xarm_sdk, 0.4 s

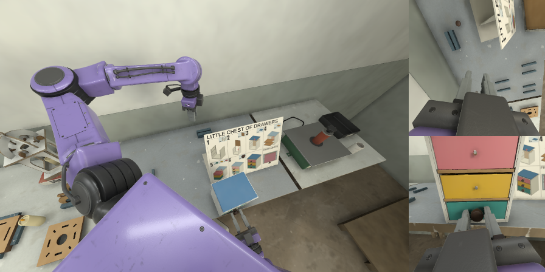R 256 -46 32, 57 82 0, 81 -57 17, 32. L 438 320 326, 1 0 -100, -93 -37 -1, 24. Base. Camera 110 40 771, 48 32 -81, 55 -83 0
right.set_servo_cartesian([256.4, -45.9, 32.0, 89.1, -80.5, 145.9])
right.set_gripper_position(288)
left.set_servo_cartesian([438.0, 319.5, 325.7, -179.7, -0.2, -68.5])
left.set_gripper_position(215)
base.move(0.0, 0.0, 0.0)

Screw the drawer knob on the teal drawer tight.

right.set_servo_cartesian([256.6, -45.9, 32.3, 89.8, -23.2, 145.3])
right.set_gripper_position(281)
left.set_servo_cartesian([438.1, 319.5, 325.8, -179.7, -0.2, -68.5])
